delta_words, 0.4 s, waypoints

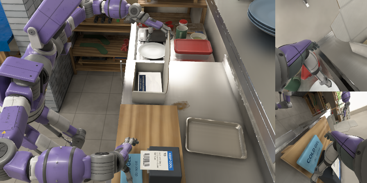R -14 803 471, 51 86 1, -2 0 100, 96, tips 15 -34 108, 21 128 109, 4 128 110, -13 129 106. L 132 761 1272, 28 95 -15, -90 32 30, 96, tips 15 25 116, 21 -118 117, 4 -119 118, -12 -120 113. Base. Camera 885, 0 68 73, 100 0 0

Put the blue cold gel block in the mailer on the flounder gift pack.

R down 11 away 1 tipaway 0t500500500i500501500m500500500r500500500 L right 0t500500500i500500500m500500500 B500500500
